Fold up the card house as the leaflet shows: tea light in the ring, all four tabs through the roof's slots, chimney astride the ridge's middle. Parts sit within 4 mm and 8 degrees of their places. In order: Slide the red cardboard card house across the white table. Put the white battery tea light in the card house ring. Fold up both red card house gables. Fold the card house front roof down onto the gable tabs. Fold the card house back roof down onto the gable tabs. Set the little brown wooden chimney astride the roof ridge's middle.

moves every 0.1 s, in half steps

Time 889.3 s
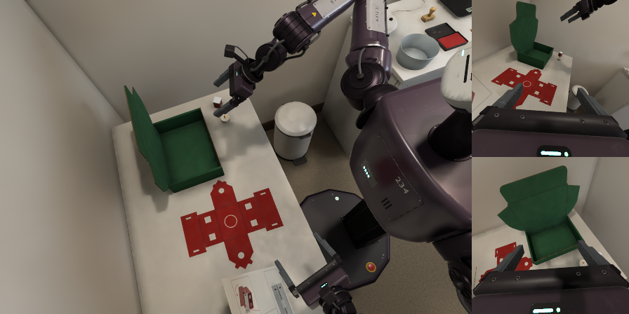C564 R470671381425566493496506600110e578623435 L522691274455538581584486553110e621690199

R503498501 L503498501
R503496501 L502496499
R503488501e497490499 L502490499e500490500
R502478499e497478499 L502478499e500478500
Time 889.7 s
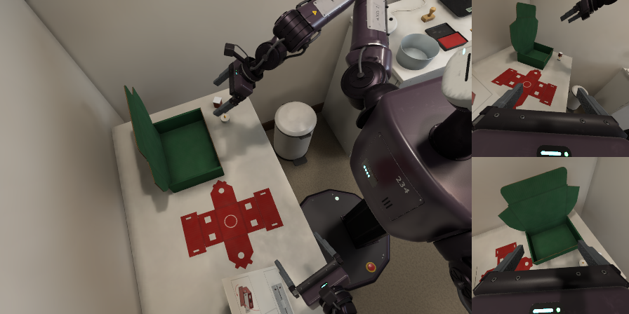C564 R470669381425566493496506600110e578622435 L522689274455538581583486553110e621689198

R502468499e497466499 L503468501e500468500
R503458501e498464501 L503460501e500462500
R503450501e498460501 L502452499e497456499
R503448498e496456501 L502446499e496454498
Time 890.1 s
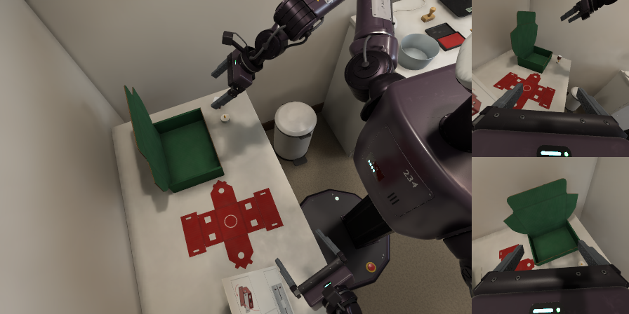C564 R470660381425566493496506600110e578614435 L522680274455538581583486553110e620681198

R503450498e497456499 L504450499e498454497
R503456501e497460499 L504456499e499460498
R503460501e498462501 L503462501e498462501
R503460501e498460501 L502460499e498460501
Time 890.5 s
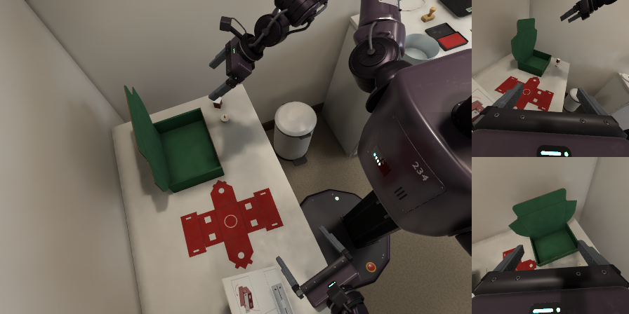C564 R470650381425566493496506600110e578605435 L522670274455538581584486553110e620672198

R502458499e497458499 L502458499e500458500
R502456499e497460499 L503456501e499458498
R504458499e498462501 L503460501e499460498
R504462499e498462501 L502462499e500462500
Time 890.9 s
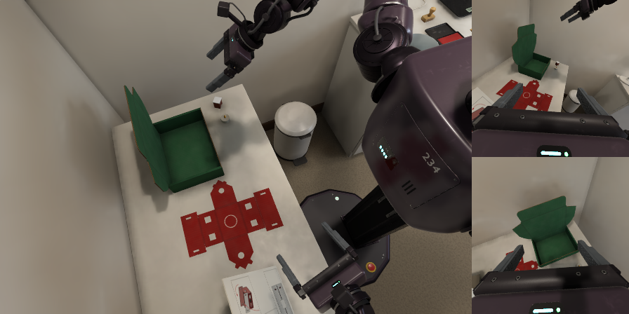C564 R470641381425566493496506600110e578596435 L522661274455538581583486553110e620662198

R503460501e498460501 L502460499e500462500
R503458501e497460499 L503458501e500460500
R503458501e497460499 L503458501e500460500
R502460499e497460499 L504460499e500460500
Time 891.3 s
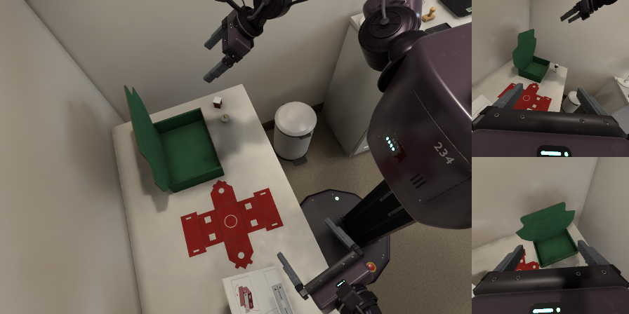C564 R470633381425566493496506600110e578587435 L522653274455538581583486553110e620654198

R502462499e497462499 L503462498e500462500
R503460501e498462501 L502462499e498462501
R504458499e498460501 L503460501e498460501
R504458499e497458499 L503458501e500458500
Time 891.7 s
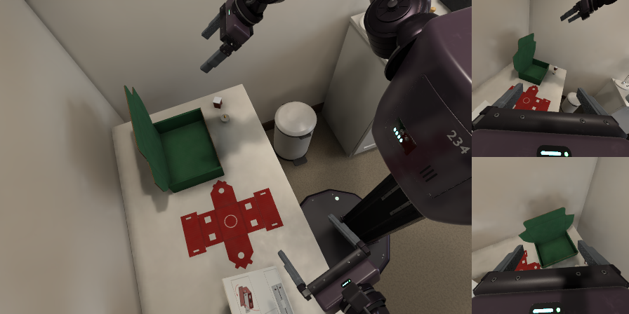C564 R470624381425566493496506600110e578578435 L522644274455538581584486553110e620645198

R503460501e497458499 L503460501e500458500
R502468499e497460499 L503468498e504460502
R502478499e497470499 L503478498e504472502
Re498486501 Le501486502
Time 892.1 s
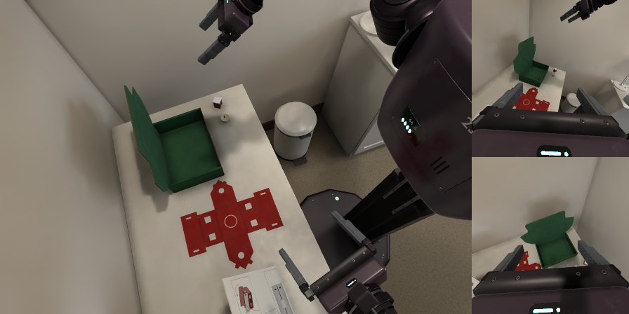C564 R470618381425566493496506600110e578570434 L522638274455538581584486553110e621637198

R503496501
hold
hold
L503496501
hold
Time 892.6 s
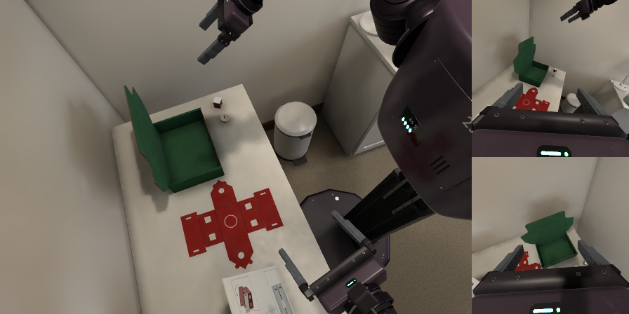C564 R470618381425566493496506600110e578570435 L522638274455538581583486553110e621636199

B495496493
B484489480
B474483468
B472482465
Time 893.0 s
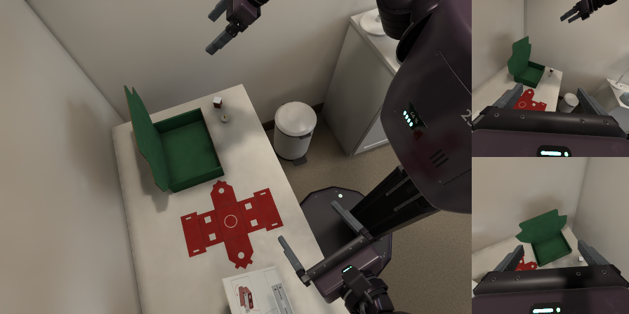C564 R477618391425566497502506600110e590569441 L523638282459538583586485549110e620636203

B478486474
R503498501 B490494489
hold
hold
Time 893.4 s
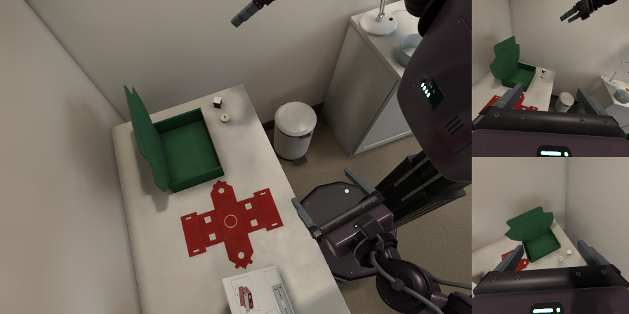C564 R490617407424565500506507600110e600570447 L530637295463538585589487544110e619636208

hold
hold
hold
hold
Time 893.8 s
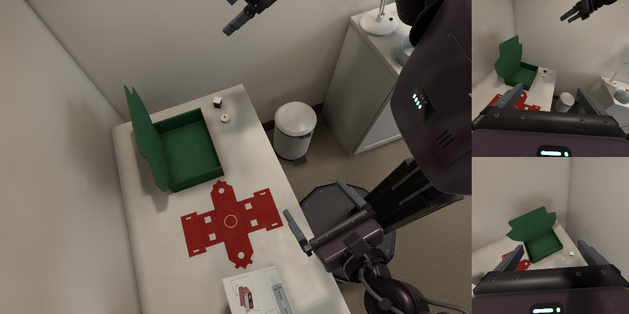C564 R486618403425566501506506600110e600569446 L527638292463538585588486544110e618636207

hold
hold
hold
R481518489502498499500 L498500494
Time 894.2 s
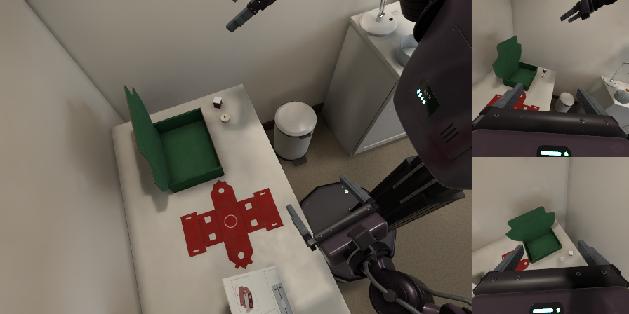C564 R487618404425566500506506600110e600570447 L528637293463538585588486545110e618636208

R469538487502496499494
R461556481502496499500 L507498503
R453570474502494499489
R454580464501492497500
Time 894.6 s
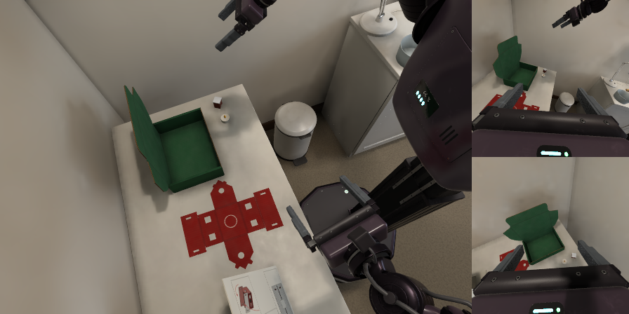C564 R477630399426567499502505600109e585574450 L528637293463538585588486545110e618636208

R460582455501492497485
R471582447501492497500
R481582440503492498495
R492582438503492498500
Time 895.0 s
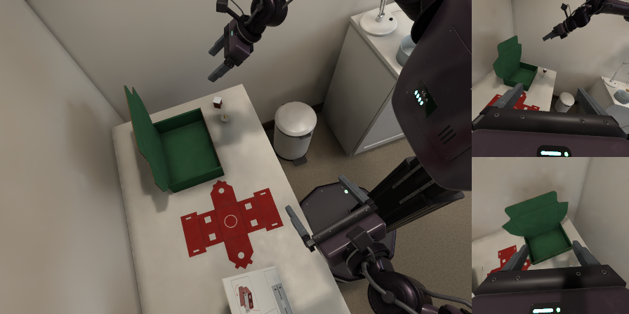C564 R470649388428569495497504600089e568588450 L528637293463538585588486545110e618636208

R499580433501492497496
R506580431501492497500
R512578429502492499496
R517574428502494499500
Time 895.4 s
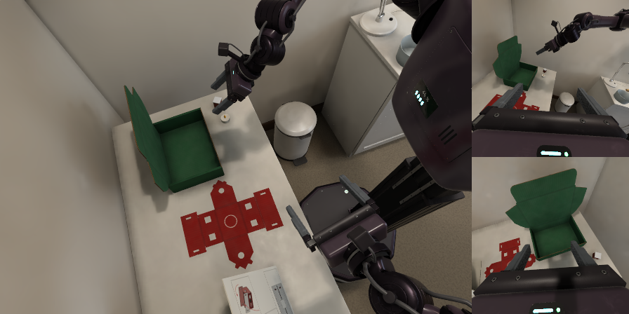C564 R471667373430570491490503600081e558603446 L528637293463538585588486545110e619636208

R520574429501494497496
R522574429501492497500
R525574430501492497496e472558466
R527572429502492499500e472556461
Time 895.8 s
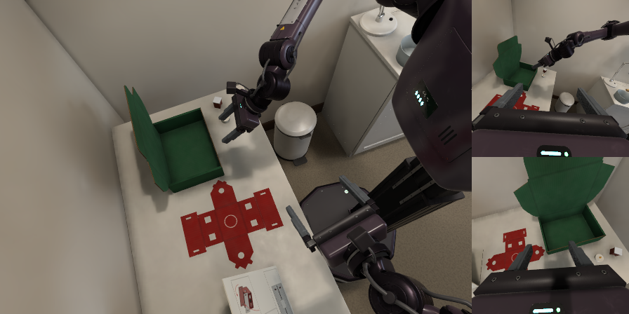C564 R475684358432572489486502599073e551617440 L528637293463538585588486545110e619636208

R527572429502494499496
R527574429501494497500
R527574429501492497497
R526574432502494499500
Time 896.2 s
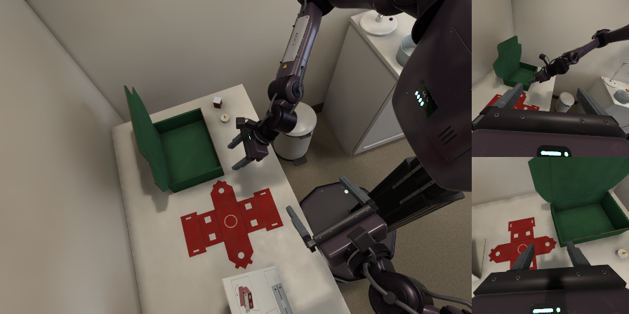C564 R481701342434574486480501598066e546629430 L528637293463538585588486545110e619636208

R525574433502494499496
R524576431501494497500
R522578432501494497496
R520578436501494497500
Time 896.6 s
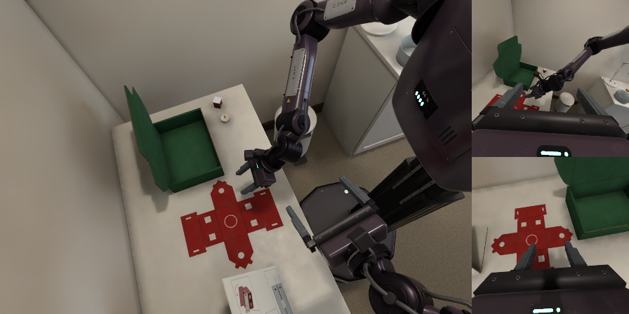C564 R486718327436575484476500597058e541640415 L528637293463538585588486545110e619636208

R518578437501494497497
R516576441501494497500
R511570449502494499500
R508556461500496500500
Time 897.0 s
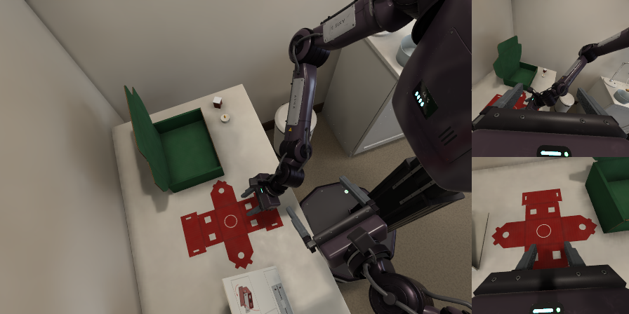C564 R488735314438576483472499596055e540648400 L528637293463538585588486545110e619636208

R505540472499496498500
R503520486
hold
hold
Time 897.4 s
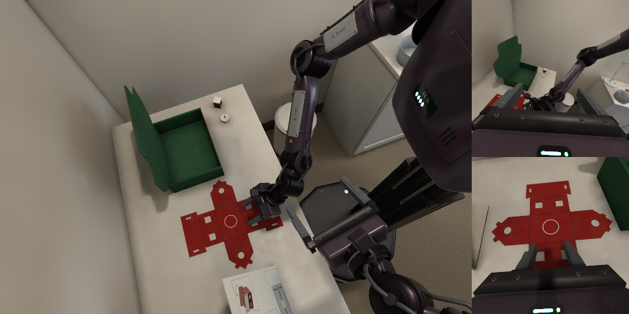C564 R489741310439577481470500596055e540650394 L528637292463538585588486545110e619636208

R502498503
hold
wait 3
R502498503
hold
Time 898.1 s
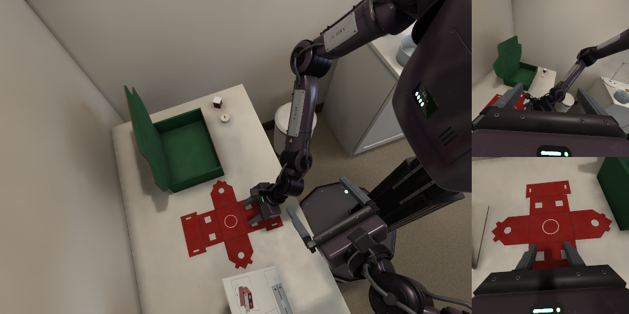C564 R489741310439577481470500596055e540650394 L528637293463538585588486545110e619636208

R504498502
hold
hold
R504512507
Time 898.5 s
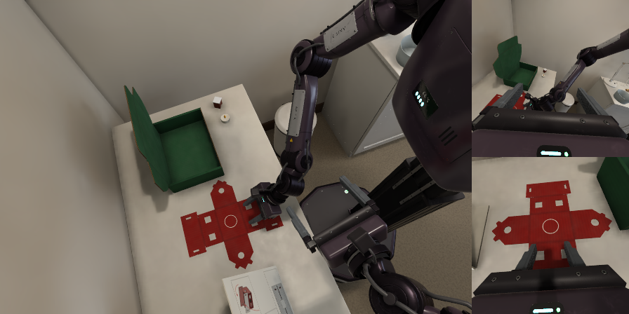C564 R489741310439577481470500596055e541650395 L528637293463538585588486545110e619636208

R508526509
R509532506
R506528501
R504522502
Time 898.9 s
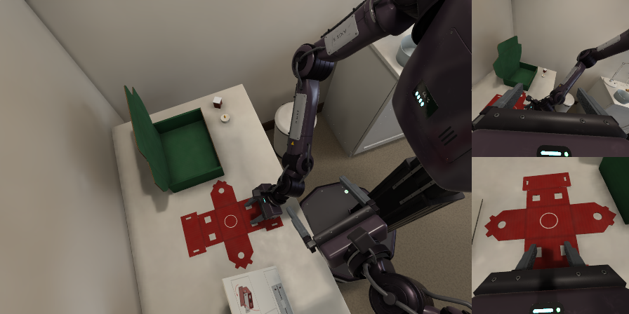C564 R491747311439577481470500596055e542652392 L528637293463538585588486545110e619636208

R501516502
R501508502
hold
R499504503500500500483
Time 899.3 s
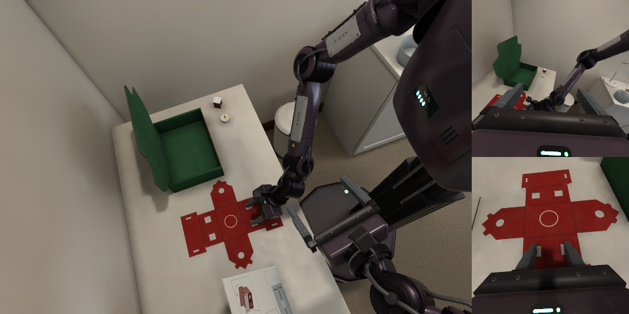C564 R491749311439577481471500596055e542652391 L528637293463538585588486544110e618636208

hold
hold
hold
hold
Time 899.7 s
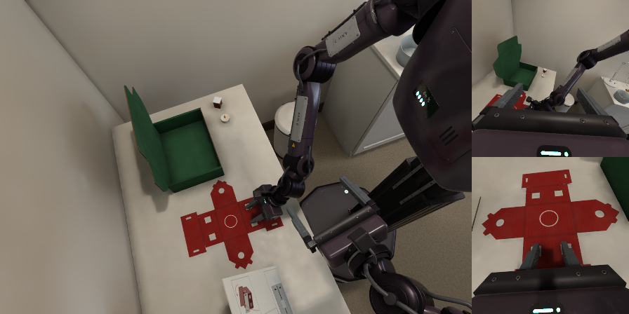C564 R491749311438576481471500596041e542652391 L528637293463538585588486545110e618636208

hold
hold
R499504503500500500495
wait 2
R499502503
R502500503
R512500507500496500500
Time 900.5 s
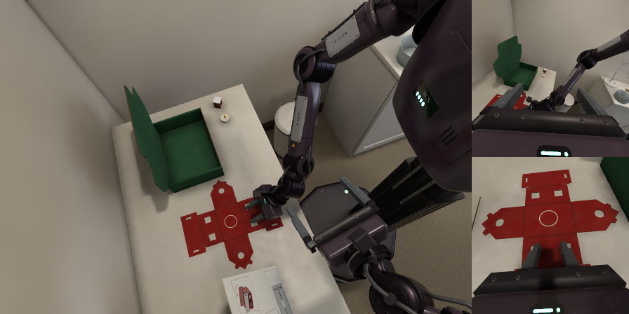C564 R491749311438576481471500596041e542652391 L528637292463538585588486545110e618636208

R522500512500492500500
R534500515500488500500
R544500519500486500500
R548500521500486500500
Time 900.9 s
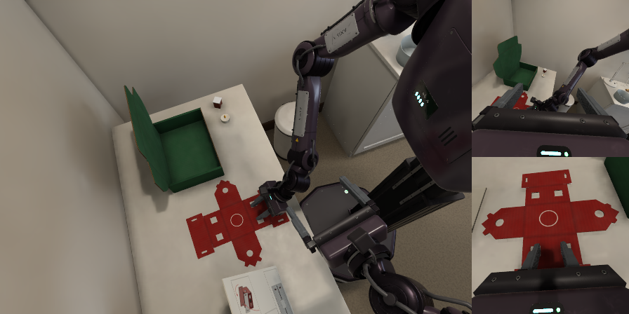C564 R497749313440577476463500593041e542651396 L528637293463538585588486545110e619636208

R553500525500484500500
R562500524500484500500
R570502518502488499500
R575502505502494499500
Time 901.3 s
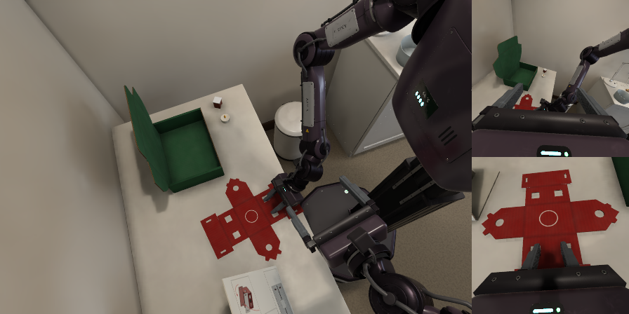C564 R510749318443577470453500588041e544649403 L528637293463538585588486545110e619636208

R577500492500500500500
R575502479500506500500
R565500468500512500500
R556500465500516500500
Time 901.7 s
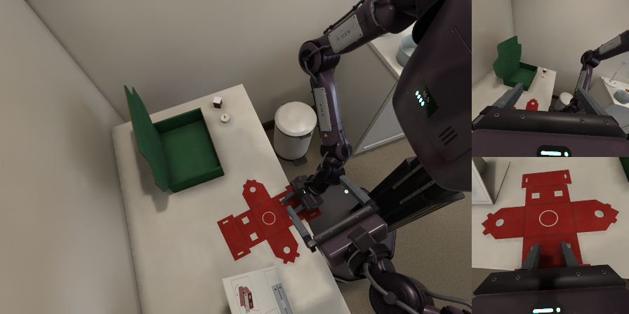C564 R526749315442577472457500590041e548654399 L528637293463538585588486544110e618636208

R550500466500516500500
R541500472500514500500
R534500475500512500500
R531500482501510502500
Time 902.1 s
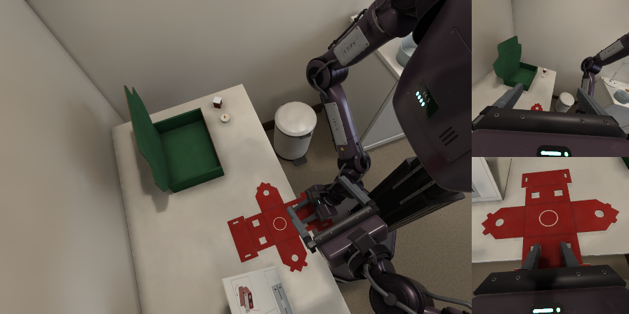C564 R535749308440577479467500594041e553659389 L528637293463538585588486545110e618636208

R522500485498508501513
R513500491500504500500
R504500499500502500500
hold
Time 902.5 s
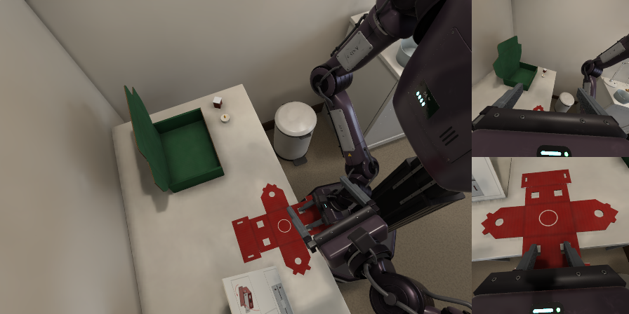C564 R538749306438577481471500596054e555660385 L528637293463538585588486544110e618636208

R500498500
R500482500
R501462502
R508446504
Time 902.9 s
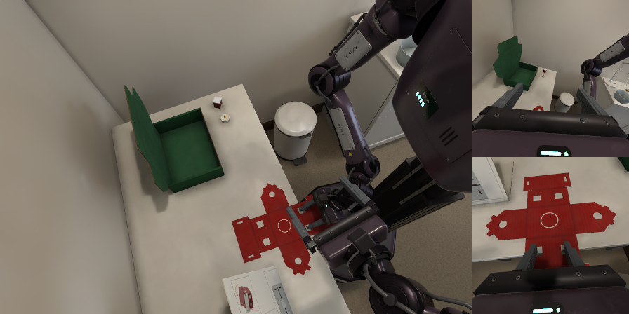C564 R538745306439577481471500596054e553659386 L528637292463538585588486545110e618636208

R513440505
R514448507
R512460507
R505476504
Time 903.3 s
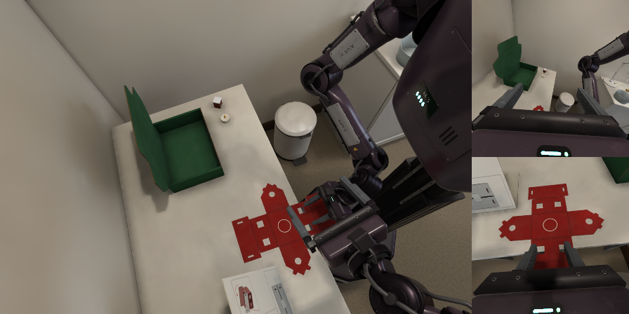C564 R541734307439577481470500596054e547656385 L528637293463538585588486545110e618636208

hold
R501498502
hold
hold
R488500525500504500500
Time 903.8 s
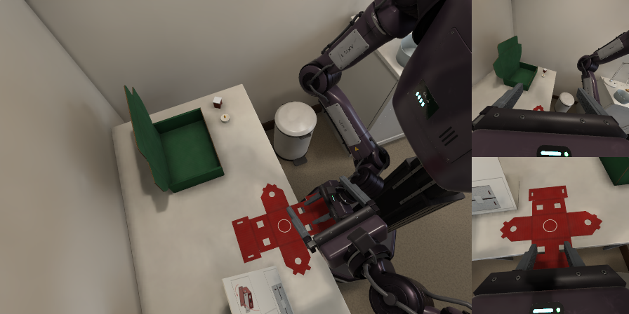C564 R541733307439577481471500596054e546656385 L528637293463538585588486545110e618636208

R473502550501508502500
R459502568501512502500
R451502581498514501503
R447502589498514501500
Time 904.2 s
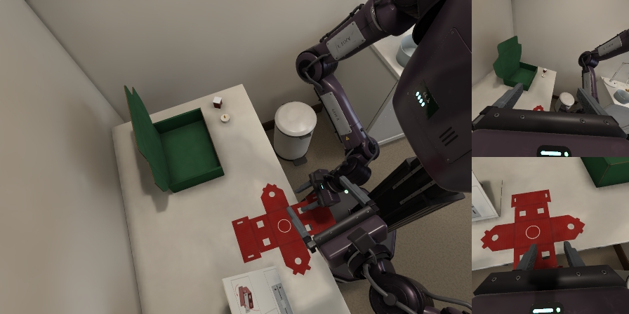C564 R532733320437576486479500598054e545653396 L528637293463538585588486545110e618636208

R446502592500514500504
R446502592501514502500
R448504591499514503500
R447502589498516501500
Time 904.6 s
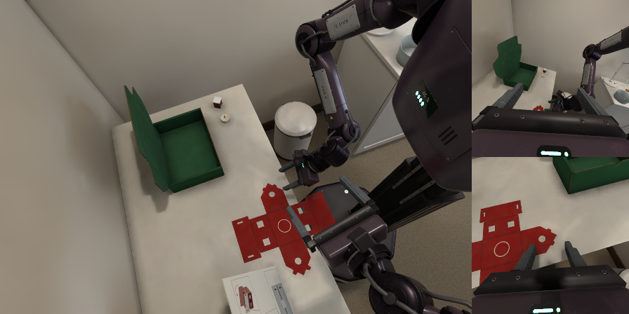C564 R521734337435576493488499599058e546646412 L528637293463538585588486544110e618636208

R446502592500516500500
R446504592501514502500
R448504591501514502503
R445502590500516500500
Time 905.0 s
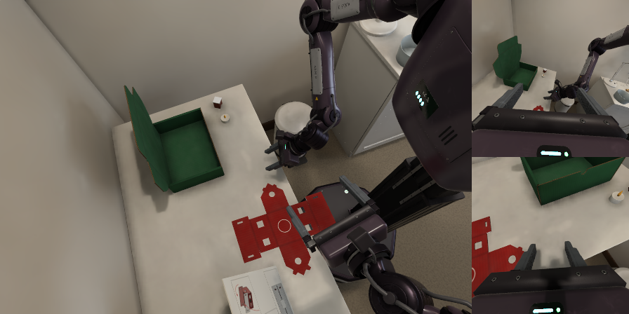C564 R507735360434575501501499600058e549637425 L528637293463538585588486545110e618636208

R447502589498516501504
R448502591498514501500
R448502591500514500500
R447502589501514502500
